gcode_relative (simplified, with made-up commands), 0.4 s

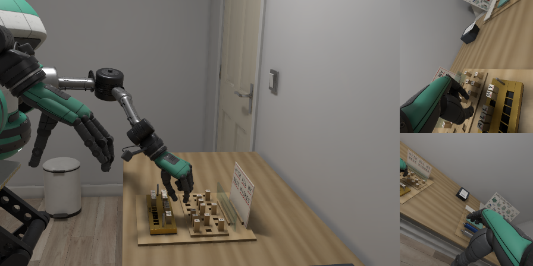R 338 -480 339, 0 0 -100, 100 0 0, 96, tips 15 -12 123, 21 106 124, 4 106 125, -13 107 122, -28 104 102. L 557 -36 75, 19 11 -98, -82 56 -10, 8, tips 15 -30 124, 15 -64 126, 6 -43 74, -10 -41 66, -21 -39 59. Base. Camera 470 -1180 579, 11 96 -26, 99 -11 4

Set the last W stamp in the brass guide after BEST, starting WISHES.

T2 G91 G1 X33.9 Y-28.0 Z0.2 A4.3 B-2.5 C-15.9 S8.8
